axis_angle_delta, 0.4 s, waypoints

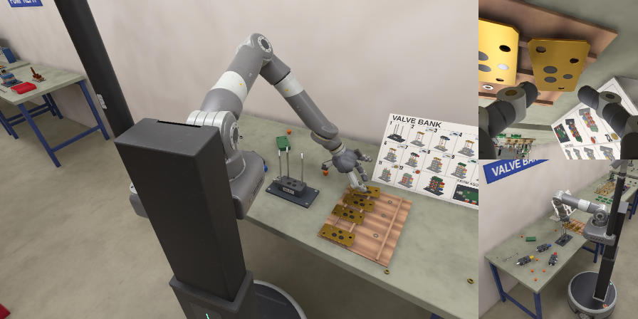R 509 -371 49, 4 -59 -80, 100 5 1, 44, tips 0 -35 176, 30 125 157, 0 32 178, -30 125 157. Base. Camera -457 -360 860, 71 40 -59, 41 -90 -12

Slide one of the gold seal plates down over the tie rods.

position: 0.0 0.1 -1.9; rotation: -0.40 0.92 0.00 0.5; gripper: 4.4; thumb: 0.0 0.0 0.0; index: 0.0 0.1 0.0; middle: 0.0 0.0 0.0; ring: 0.0 0.1 0.0
base: 0.0 0.0 0.0
